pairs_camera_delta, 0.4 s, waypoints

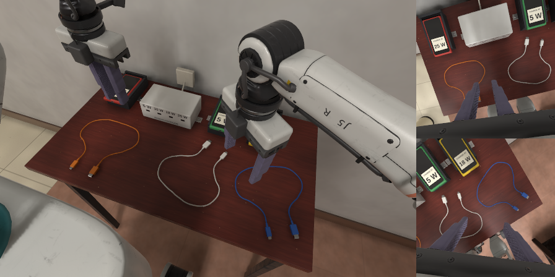R 74 46 477, 0 58 81, 48 71 -51, 87. L -229 -107 547, -2 57 82, 91 36 -22, 30. Base. Camera 605, 4 -60 -80

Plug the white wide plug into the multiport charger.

R: position x=+25 y=+39 z=+9 rotation rx=-0.7 ry=+17.0 rz=+19.4 grip=-57 | L: position x=+56 y=+20 z=+31 rotation rx=+1.3 ry=+3.0 rz=+1.9 | base forward=+0 left=+0 turn_left=+0.0
